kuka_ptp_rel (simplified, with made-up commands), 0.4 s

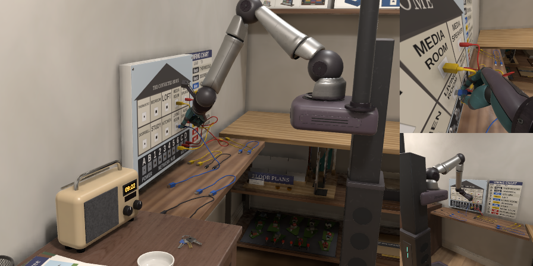R joints 16 58 19 103 65 -55 23, 617 -125 209, 66 -6 -75, -9 -100 0, 1, tips 13 36 124, 22 59 127, 7 45 63, -10 43 56, -22 42 51. Torso joints 866. Base. Camera -43 1598 624, 31 -92 -24, -95 -33 1

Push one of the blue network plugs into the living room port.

PTP_REL {A1 -1.19, A2 0.79, A3 0.62, A4 -1.85, A5 4.56, A6 -2.47, A7 -0.59}
GRIP(0.0)
SET_thumb({thumb_x 1.3, thumb_y 10.1, thumb_z -5.7})
SET_index({index_x 2.1, index_y -10.5, index_z -7.2})
